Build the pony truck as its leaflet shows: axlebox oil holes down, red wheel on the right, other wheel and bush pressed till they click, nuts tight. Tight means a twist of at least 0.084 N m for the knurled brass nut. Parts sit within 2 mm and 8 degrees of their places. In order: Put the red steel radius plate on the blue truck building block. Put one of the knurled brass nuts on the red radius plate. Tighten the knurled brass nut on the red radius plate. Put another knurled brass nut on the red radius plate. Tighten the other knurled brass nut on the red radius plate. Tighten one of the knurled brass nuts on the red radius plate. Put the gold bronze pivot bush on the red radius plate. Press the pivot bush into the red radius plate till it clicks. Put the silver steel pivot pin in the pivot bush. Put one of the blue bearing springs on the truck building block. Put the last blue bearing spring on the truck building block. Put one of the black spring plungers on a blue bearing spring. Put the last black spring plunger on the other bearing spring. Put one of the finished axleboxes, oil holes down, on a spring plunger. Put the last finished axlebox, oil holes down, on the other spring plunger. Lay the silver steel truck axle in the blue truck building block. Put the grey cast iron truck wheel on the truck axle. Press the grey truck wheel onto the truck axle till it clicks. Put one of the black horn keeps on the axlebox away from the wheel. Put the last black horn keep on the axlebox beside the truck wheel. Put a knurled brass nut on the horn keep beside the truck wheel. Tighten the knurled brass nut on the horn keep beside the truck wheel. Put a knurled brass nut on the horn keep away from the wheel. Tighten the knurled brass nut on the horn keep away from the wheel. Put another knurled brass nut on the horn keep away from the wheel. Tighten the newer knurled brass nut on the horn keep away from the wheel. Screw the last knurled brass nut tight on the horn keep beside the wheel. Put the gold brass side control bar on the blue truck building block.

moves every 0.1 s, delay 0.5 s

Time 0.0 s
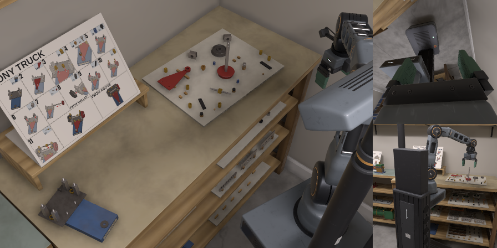C549 R615731496500600500586500550094e600661415

hold
B495500500
B482500500
B466500500
B457500500
B457500500
B466500500
B482500500
B495500504
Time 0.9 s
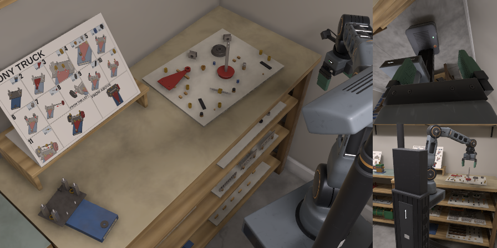C549 R617731493500600500586500550094e602661413

B500500512
B500500524
B500500536
R499500500 B501500546
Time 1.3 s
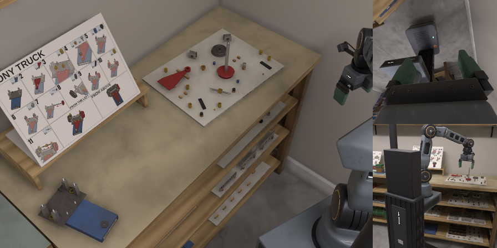C549 R626731478500600500586500550094e610661398

B501500555
R499500500 B500500562
B500500569
B500500574
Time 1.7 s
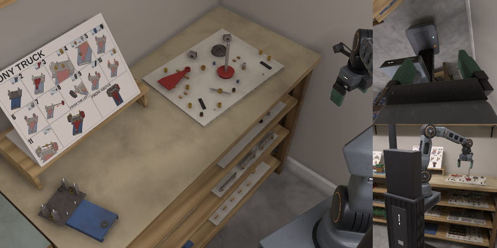C549 R621731478500600500584500554094e610661397

B500500579
B500500581
B500500583
B500500583
